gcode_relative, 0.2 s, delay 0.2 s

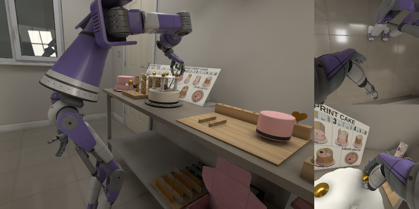R 541 -12 1014, 0 0 -100, 72 -70 0, 27, tips 14 25 124, 24 66 125, 6 67 125, -10 43 56. L -192 225 534, -69 -60 -40, -40 -14 91, 96, tips 15 12 123, 21 -106 124, 4 -106 125, -13 -107 122. Base. Camera -232 -890 1079, 56 79 -24, 82 -57 6

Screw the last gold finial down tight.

T1 G91 G1 X-0.1 Y0.0 Z-0.4 A0.0 B0.3 C24.7 S29.5
T1 M100 (thumb) 1.3 0.9 0.0
T1 M100 (index) 0.0 1.2 0.0
T1 M100 (ring) 0.0 -0.5 2.1
